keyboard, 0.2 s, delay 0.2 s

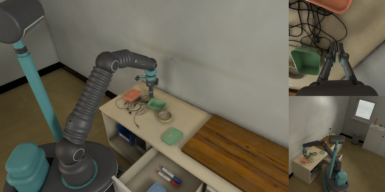R 10 849 1116, 0 100 0, 22 0 97, 5. Camera 1282, -3 61 79, 100 4 0

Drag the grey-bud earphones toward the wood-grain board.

> a1 r2 z36
